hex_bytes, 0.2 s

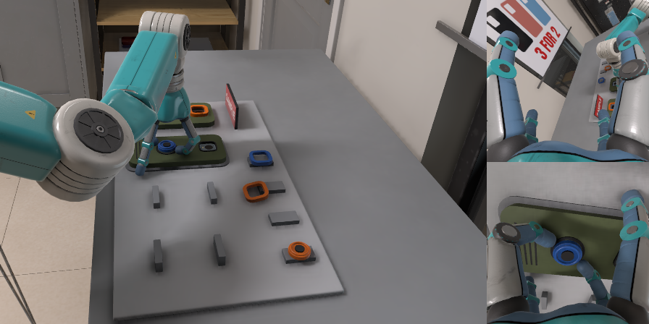R -106 491 767, 0 100 0, 90 0 -44, 38, tips 0 -26 110, 77 0 122, 0 25 110, -82 0 120. L -228 117 1041, 64 7 -77, -77 -4 -64, 126, tips 0 73 123, 73 0 123, 0 -73 123, -73 0 123. Base. Camera 511, 4 55 83, 100 -6 0

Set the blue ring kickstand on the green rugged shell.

7FE8017BB800800800B0C8008008008798007BF8007F78087A68007BD800800800800800800000800800800800800800800800800800800800800800800
